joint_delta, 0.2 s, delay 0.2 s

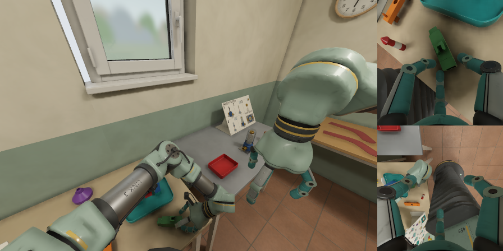R joints 115 35 -78 124 -102 123 33, 345 -128 409, 2 1 -100, -95 -31 -2, 104, tips 0 -60 147, 52 30 146, -52 30 147. L joints 83 -6 -130 87 -120 113 69, 367 103 35, -15 68 -72, 98 22 0, 38, tips 0 47 146, 16 -9 146, -15 -8 147. Torso joints 406. Base. Head 12 30. Camera 115 17 686, 85 17 -50, 20 -98 0

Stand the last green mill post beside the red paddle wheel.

R500501500500500500500500t500499500i500500500m500500500 L489512491508489488512501t500500500i500500500m500499501 B500500500 E500500
